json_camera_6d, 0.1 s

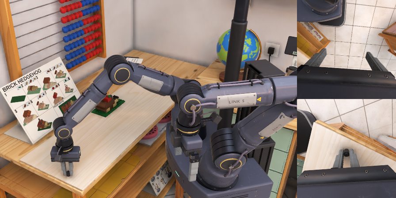R -335 304 1452, -2 86 50, -100 -1 -2, 16. L 109 192 1038, -1 87 50, 26 49 -83, 110. Base. Camera 1021, 1 -87 -50
{"right": {"position": [-0.335, 0.304, 1.452], "rotation": [0.016, 0.502, -0.865, -1.000, -0.006, -0.022], "gripper": 0.016}, "left": {"position": [0.109, 0.192, 1.038], "rotation": [0.966, -0.119, 0.231, 0.259, 0.486, -0.835], "gripper": 0.110}, "base": [0.000, 0.000, 0.000]}

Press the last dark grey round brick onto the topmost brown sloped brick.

{"right": {"position": [-0.335, 0.304, 1.452], "rotation": [0.016, 0.502, -0.865, -1.000, -0.006, -0.022], "gripper": 0.000}, "left": {"position": [0.109, 0.192, 1.038], "rotation": [0.966, -0.118, 0.231, 0.259, 0.485, -0.835], "gripper": 0.110}, "base": [0.000, 0.000, 0.000]}
